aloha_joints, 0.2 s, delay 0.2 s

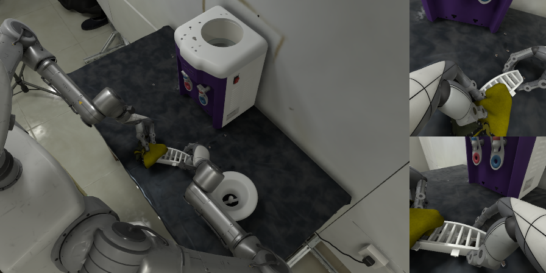R joints 33 48 -77 115 14 -31 86, 481 -26 28, -21 53 -82, 93 36 0, 40, tips 14 21 134, 25 79 136, 6 76 135, -11 72 131. L joints 53 63 -100 129 22 -36 132, 428 96 64, -35 -64 -68, -86 -6 50, 5, tips 15 -33 135, 26 -52 135, 4 -56 137, -11 -47 129. Torso joints 756. Base. Camera 100 -424 1088, 41 32 -85, 64 -77 1
[0.930, 1.092, -1.753, 2.256, 0.379, -0.633, 2.302, 0.05, 0.015, -0.033, 0.135, 0.026, -0.052, 0.135, 0.004, -0.056, 0.137, -0.011, -0.047, 0.129, 0.573, 0.831, -1.343, 2.006, 0.246, -0.539, 1.506, 0.39, 0.014, 0.021, 0.134, 0.025, 0.079, 0.136, 0.006, 0.076, 0.135, -0.011, 0.072, 0.131, 0.756, 0.000, 0.000, 0.000]

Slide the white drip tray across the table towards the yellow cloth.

[0.923, 1.086, -1.752, 2.248, 0.374, -0.632, 2.301, 0.00, 0.021, -0.074, 0.117, 0.019, -0.032, 0.125, 0.005, -0.041, 0.129, -0.011, -0.048, 0.129, 0.575, 0.831, -1.344, 2.006, 0.248, -0.540, 1.506, 0.24, 0.014, 0.040, 0.130, 0.024, 0.069, 0.133, 0.006, 0.072, 0.134, -0.011, 0.070, 0.130, 0.755, 0.000, 0.000, 0.000]
